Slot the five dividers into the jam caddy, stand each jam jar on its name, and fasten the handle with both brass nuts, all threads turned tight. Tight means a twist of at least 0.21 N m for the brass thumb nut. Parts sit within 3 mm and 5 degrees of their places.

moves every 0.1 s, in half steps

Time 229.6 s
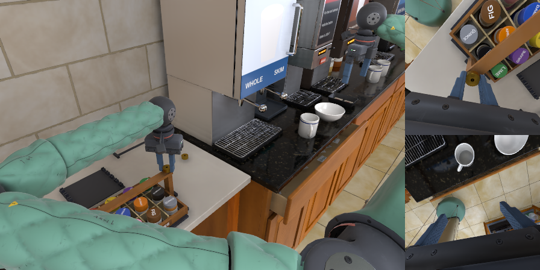C532 R637598502500600500581500558110e744591457 L465647432500600500404500527026e409578319

L500498496500616500500
L500498496500616500500e501508511
L500498496500618500500
L501498497500616500500e501506511
L501496497500616500500
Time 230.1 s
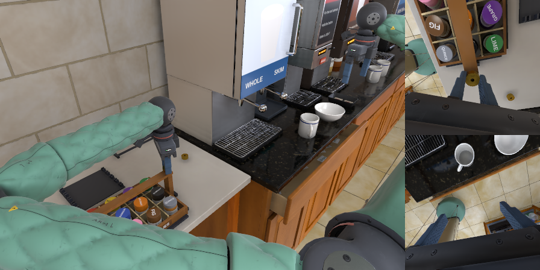C532 R637598502500600500581500558110e744591457 L465647432500600500474500596026e409580319

L501496497500616500500
L499496498500618500500e500514513
L498496496500616500500
L499496498500616500500e501504511
L501496497500616500500
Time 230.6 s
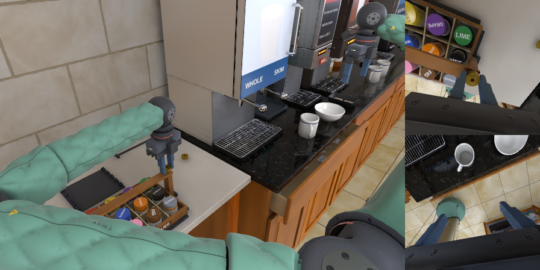C532 R637598502500600500581500558110e744591456 L465647432500600500569500572026e408582319

L501496497500616500500e501506511
L501496497500614500500
L501496497500614500500e500506509
L501496497500608500500
L501496497500568500500
